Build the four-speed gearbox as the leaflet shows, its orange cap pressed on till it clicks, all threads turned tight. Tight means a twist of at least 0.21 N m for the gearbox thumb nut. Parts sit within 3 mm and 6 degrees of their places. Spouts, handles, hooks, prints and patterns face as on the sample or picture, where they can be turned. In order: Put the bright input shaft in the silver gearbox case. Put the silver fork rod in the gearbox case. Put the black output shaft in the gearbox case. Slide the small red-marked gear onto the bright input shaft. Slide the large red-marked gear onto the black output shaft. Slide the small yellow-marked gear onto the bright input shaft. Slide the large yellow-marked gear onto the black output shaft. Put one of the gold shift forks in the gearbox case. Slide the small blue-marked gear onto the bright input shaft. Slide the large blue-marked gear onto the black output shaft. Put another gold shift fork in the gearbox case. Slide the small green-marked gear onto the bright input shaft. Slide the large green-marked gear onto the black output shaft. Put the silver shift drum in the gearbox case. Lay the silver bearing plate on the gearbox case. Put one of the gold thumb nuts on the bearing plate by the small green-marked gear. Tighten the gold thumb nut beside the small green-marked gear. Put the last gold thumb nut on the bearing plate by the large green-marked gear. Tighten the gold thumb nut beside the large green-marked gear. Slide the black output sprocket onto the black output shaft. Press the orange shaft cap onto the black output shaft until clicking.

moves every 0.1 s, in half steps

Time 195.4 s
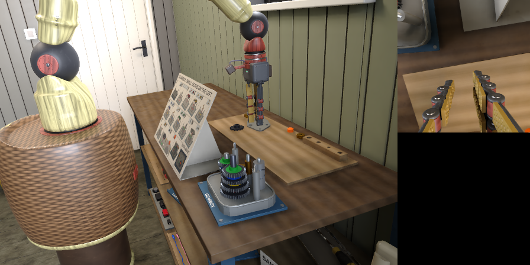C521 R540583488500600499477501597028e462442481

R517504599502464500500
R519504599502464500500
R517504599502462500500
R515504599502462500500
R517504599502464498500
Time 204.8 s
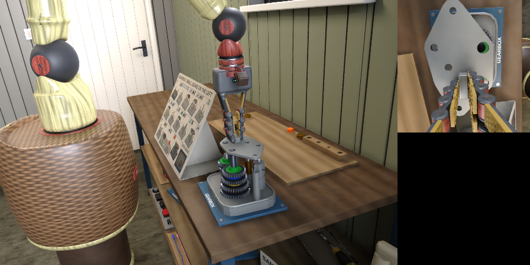C521 R517579445499600501403500477012e447434463

R498496502
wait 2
R498498500
R500502500
R500506500
R500508500
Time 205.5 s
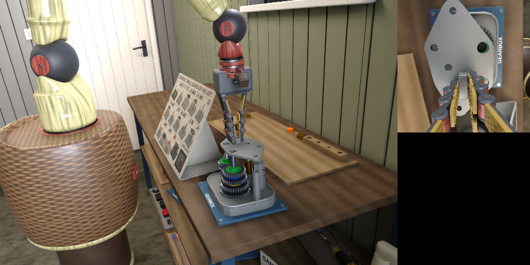C521 R518580446499600501403500477012e448434463

R498508500
R498508500
R498506500
R498506500
R498508500
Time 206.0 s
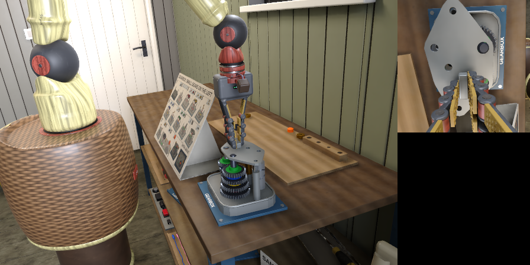C521 R518583446499600501403499477012e449436462

R498508500
R498506500
R498506500
R498508500
R498508500
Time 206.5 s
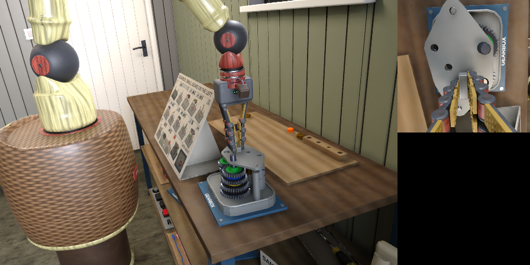C521 R518586446499600501403500477012e451437462

R498508500
R498506500
R498506500
R498506500
hold
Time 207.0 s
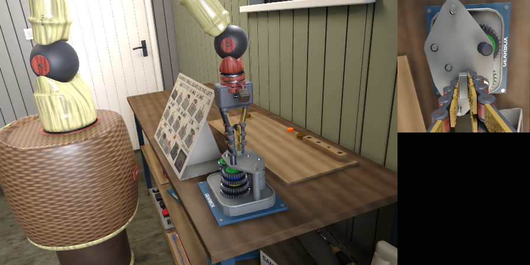C521 R518589446499600501403500477012e453438461

hold
R498496500
hold
hold
hold
hold
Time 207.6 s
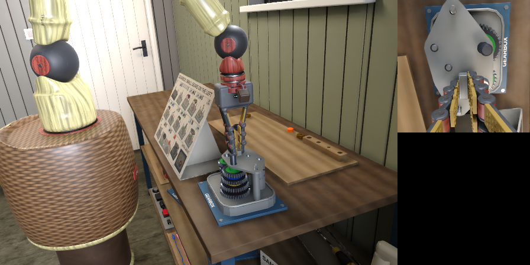C521 R518589446499600501403500477012e452438461

hold
R498498500500500500510
R498498500500500500504
R498488500
R498468500
R502444508
R509426522
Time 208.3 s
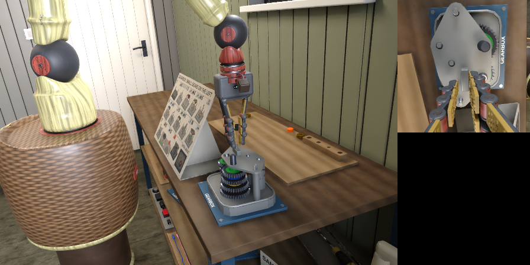C521 R518581447499600501403500477016e449435463

R522434545
R540468572500502500500
R551500592
R553512598
R547514598500500500529
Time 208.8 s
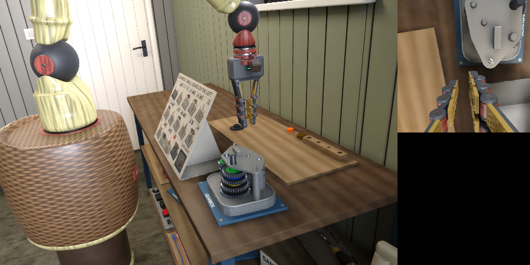C521 R530576468499600500403499478016e452435471

R539516600
R533516602502502500500
R529516605
R523516605502502498500
R517516607
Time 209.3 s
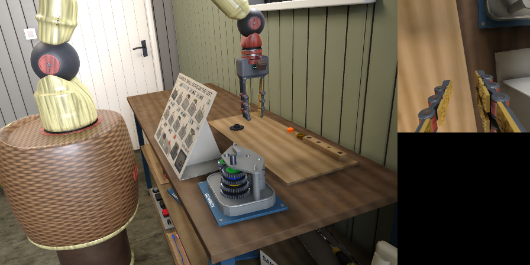C521 R539581496499600499402499479040e461441484

R511516608
R509516608
R507516606
R507516606502502500500
R507516606
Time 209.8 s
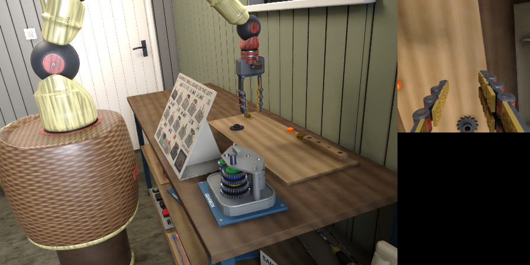C521 R542586525499600499402499480045e466447499

R507516608
R507514608
R507516606
R509516606502502498500
R507514606
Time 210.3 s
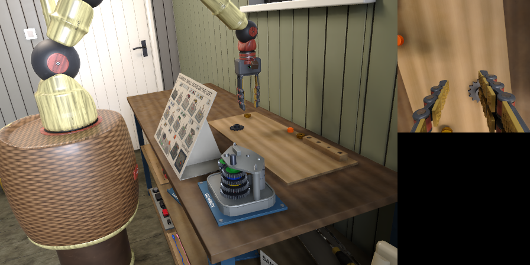C521 R545591555499600499402499481045e470457514

R507514606
R509514606
R509514606
R507514606502502500500
R507520600
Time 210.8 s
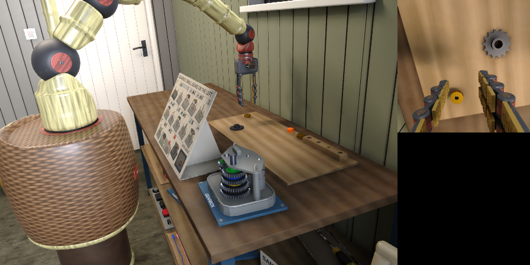C521 R548596585499600499402499482045e473471530

R506534588
R503544564
R502544534
R500532508
hold
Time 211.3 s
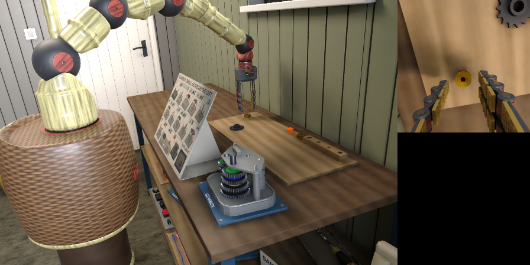C521 R549607597499600499402499482045e476486540

R498498496
hold
hold
hold
hold
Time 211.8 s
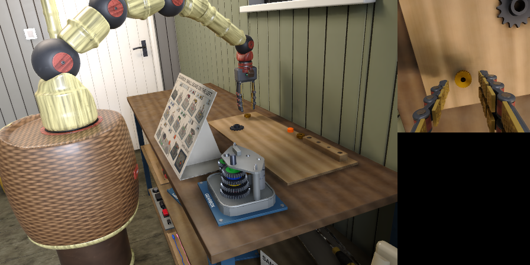C521 R549607597499600499402499482045e476486539

R496494496
R496494494
hold
hold
hold
R498508500
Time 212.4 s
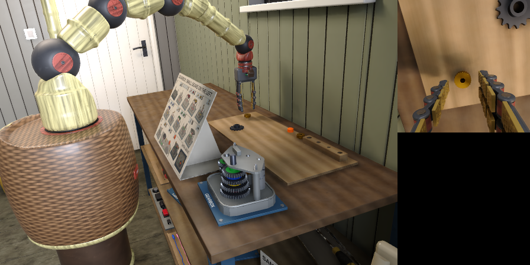C521 R549607596499600500402499482045e476486539

R500520500
R500528498500500498500
R500524498
R496520498
R498518498
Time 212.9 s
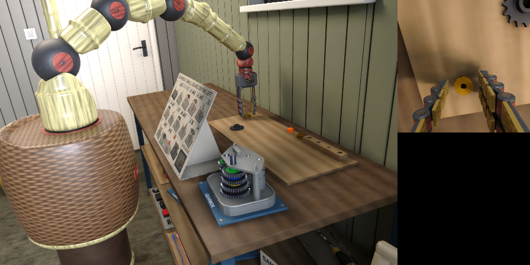C521 R549614597500600499402500482045e477490540

R498508498
R498500498
hold
R496496498502500500472
hold
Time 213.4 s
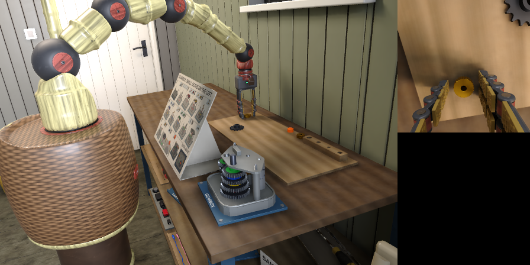C521 R549616597500600500402500482045e477491540

R498496496500500500500
hold
hold
hold
hold
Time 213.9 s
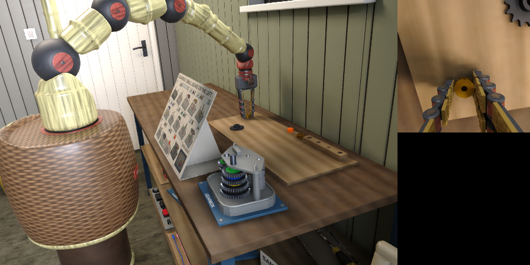C521 R549616596500600500402500482028e477491540

hold
hold
hold
hold
hold
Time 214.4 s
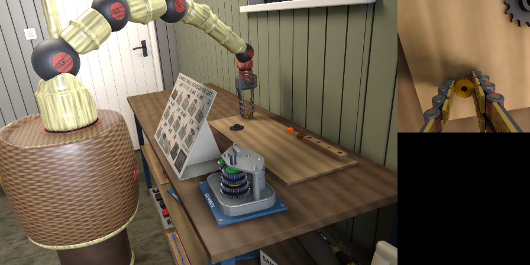C521 R549616596500600500402500482027e477491540

R498476496
R497454486
R500438460500502500500
R499438430
R499450408
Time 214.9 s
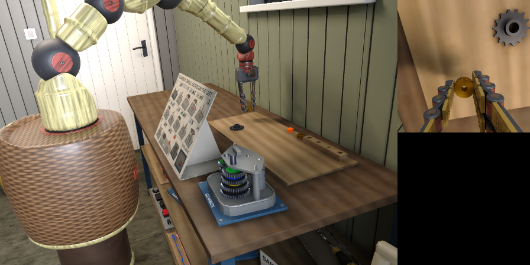C521 R549604586501600500402501483027e475480535

R499468396
R499478390
R499478390498502500500
R499476390
R499476390
